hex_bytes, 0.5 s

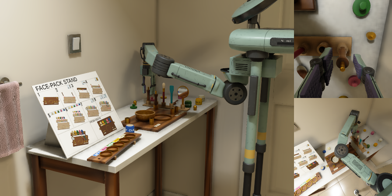R 7 435 2137, 0 100 0, -88 0 47, 40. Base. Camera 1324, 0 22 98, 100 0 0

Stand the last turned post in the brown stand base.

8017FE806800800800E48800800800
